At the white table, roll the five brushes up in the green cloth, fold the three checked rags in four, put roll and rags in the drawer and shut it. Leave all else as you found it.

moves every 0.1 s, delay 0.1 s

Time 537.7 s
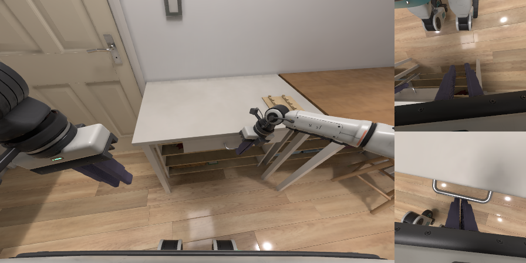C548 R553639340474596505596525514004e614551279 L454584284518598502402518488022e371524260 E500548

R499498508
R499498508
R499498508
R499498510
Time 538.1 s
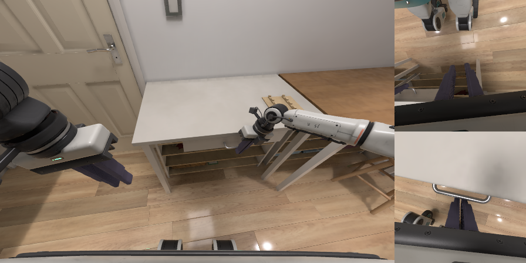C548 R553639341474596505596525514004e613551280 L454584284518598502402518488022e371524260 E500548

R499498511
R500500501500500500500
R500500501502500500500
hold
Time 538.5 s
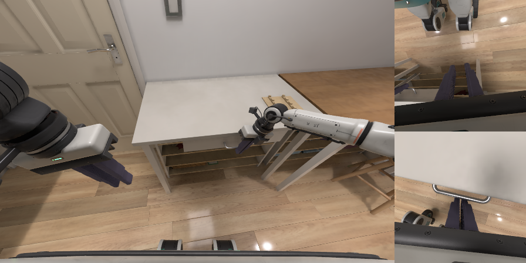C548 R553639341474596504596525514004e613551280 L454584284518598502402518488022e371524260 E500548

hold
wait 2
R500498501501501501540 L500500500500500500540
R501498499501501501540 L500500500500500500540
R502497493501500501540 L500500500500500500540
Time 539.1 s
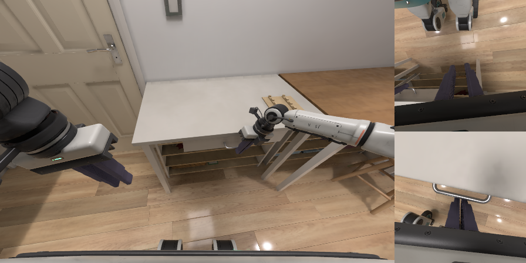C548 R553639341474596506596525514004e613551279 L454584284518598502402518488022e371524260 E500548

R503497487501500500540 L500500500500500500540
R504496482501500500540 L500500500500500500540
R505495480500500501540 L500500500500500500539
R508491479500500500540
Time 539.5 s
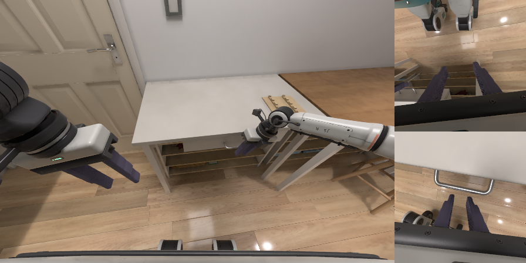C548 R555637335473596508596526514051e619549274 L454584284518598502402518488062e371524260 E500548

R510487480500500500540
R514482482499500500520
R517477483499500499500
R518475484499500499500
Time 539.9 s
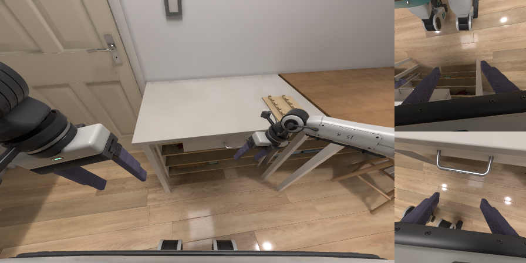C548 R559632328473596508596526514099e625547268 L454584284518598502402518488100e371524260 E500548

R519474484499500499500
R519474484498500499500
R519474484
R519475484499500499500
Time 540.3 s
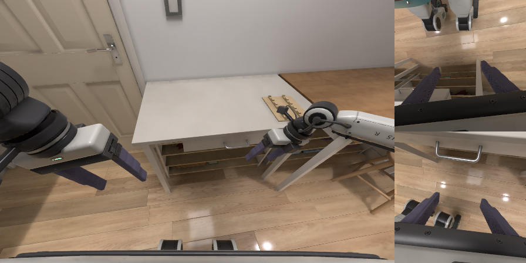C548 R567620320475596507596524514099e631541258 L454584284518598502402518488100e371524260 E500548

R520475484499500498500
R519475484
R518475485499500499500
R516478487499500499500
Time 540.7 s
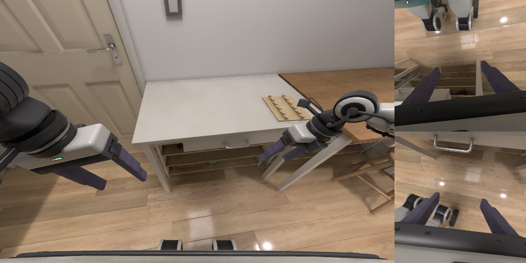C548 R575609313476597507596523513099e635538247 L454584284518598502402518488100e371524260 E500548

R513483489499500499500
R508490493499500499500
R503495497
R501499500
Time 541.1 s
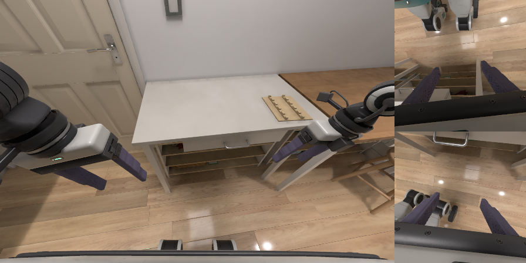C548 R581601308478597506597521513099e637536241 L454584284518598502402518488100e371524260 E500548

hold
hold
hold
hold
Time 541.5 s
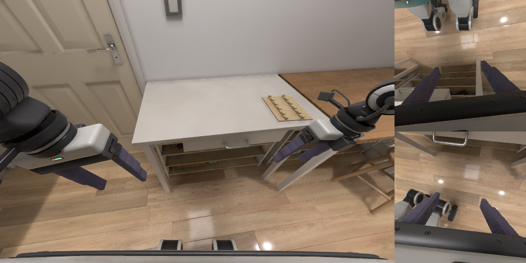C548 R581601308478597506597521513099e637536241 L454584284518598502402518488100e371524260 E500548

hold
hold
hold
hold
